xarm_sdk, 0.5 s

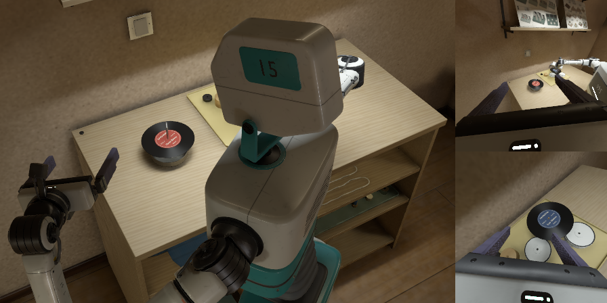R 388 -668 931, 28 -66 -69, -95 -11 -28, 112. L 389 196 1315, 35 -89 -30, -89 -42 18, 128. Base. Camera -222 757 2114, 31 -63 -71, -90 -44 -1
right.set_servo_cartesian([388.4, -668.3, 930.5, -157.8, -41.4, -98.7])
right.set_gripper_position(746)
left.set_servo_cartesian([389.3, 196.2, 1315.4, 148.8, -69.4, -35.3])
left.set_gripper_position(850)
base.move(0.0, 0.0, 0.0)

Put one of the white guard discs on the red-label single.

right.set_servo_cartesian([375.3, -637.4, 896.6, -179.6, -28.2, -75.8])
left.set_servo_cartesian([389.1, 196.3, 1315.5, 148.8, -69.4, -35.3])
base.move(-0.1, 0.0, 0.0)
